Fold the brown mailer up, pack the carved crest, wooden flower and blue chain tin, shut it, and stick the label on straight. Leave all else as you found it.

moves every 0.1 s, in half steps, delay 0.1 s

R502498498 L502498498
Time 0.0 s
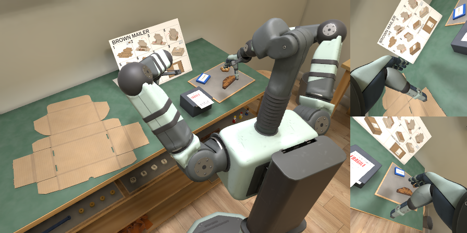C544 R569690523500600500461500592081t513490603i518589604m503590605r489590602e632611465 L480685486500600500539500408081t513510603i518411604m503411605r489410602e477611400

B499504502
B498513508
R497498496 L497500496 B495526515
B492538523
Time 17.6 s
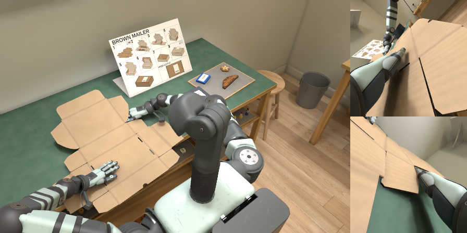C544 R450743488453587485416451477024t540588565i522619584m503629586r485622582e544689462 L433746408515596524444528422028t547413563i524378579m504367581r486375578e408660326

R502454457503474504500t508499497i501503494 L501518494485498506500i499502502m499509510
R513456448510472484500t509499497i501503495 Lm498510511r498508509
R523458446518474469500t510499496i500499502 Li498502504m498512513r498509509
R531462447525476460500t510498496i499497504 L497516494i498503504m497513514r498509510
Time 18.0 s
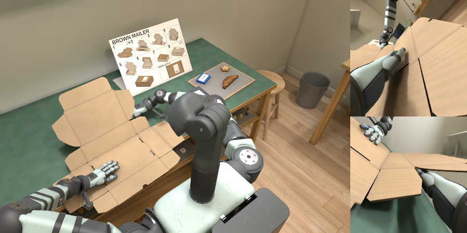C544 R450734480455586477422449463025t543588564i523622578m503629586r485622582e543686461 L433746408514596523444527422028t547413563i524379578m505367581r486375578e408660326

R534474445528476458500i499497505
R533488445526486458500t508498497e485402466 Li498503504m497511512
R529498445523496462500e486414462 Li498503504m497512512r498509509
R524508444520502469500t506498499i500501499 Lm497513513r498509510
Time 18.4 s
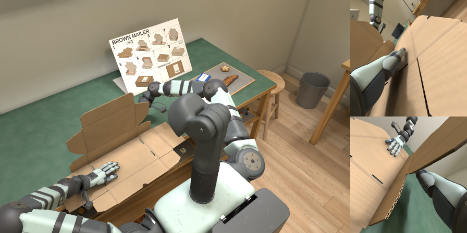C544 R458729470485598489419481445024t548588560i522620582m503629586r485622582e541663456 L433746408514596522444526422027t547413563i523379579m504369583r485377580e408660327

R520514445518506473500i500501499 Li498503504
R521512449515508478500t506498500 Li498503504m497514513r499509509
R523508452512508482500 Li498503505m497514514
R521510465508508487500t504498501 Li498502503r499510509
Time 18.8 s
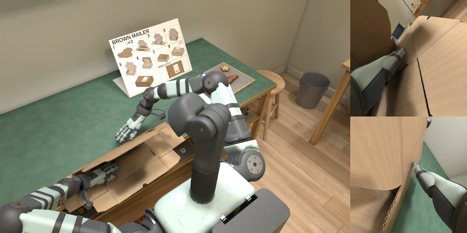C544 R463731459504600502415505447025t551587559i522620581m503629586r485622582e538649447 L433746408514596523443527422026t547413563i523379580m504370584r485378582e408660327

R516516473507506489500t503498502 Li498503504r499509508
R510522482t504497502 Lm498514513
R503524492t505496503
R493512511502492498500t505496504i503499502 Li499503503
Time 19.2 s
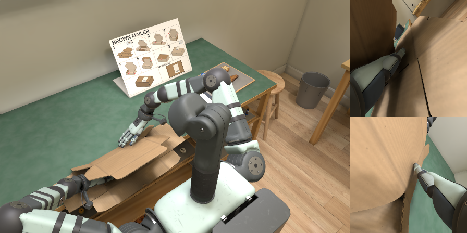C544 R467732454511599505413512452023t546590558i520622580m503629586r485622582e539644444 L433746408514596523443527422026t547413563i522379581m504370585r485379583e408660327

R487498534502488500500t504496506 Lm498514513
R489492578502488502500t503495507i503498503
R496494616501490504500t502496506i501499500
R500508627499498506500t500497505i500501499 Lm497515513
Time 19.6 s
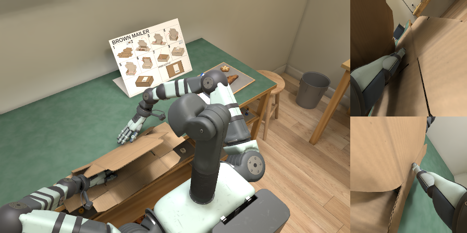C544 R465731462509600504416510447026t549587561i523621581m503629586r485622582e537649447 L433746408514596523443527422026t547413563i522379581m504371585r485379583e408660327

R508524626499510506500t495499506i499502498 Li500503503
R545516603500518502500t493499508i499501498
R581482571504520497500t493502502i499501498 Lr500507508
R604460546505520495500 Lm497515514
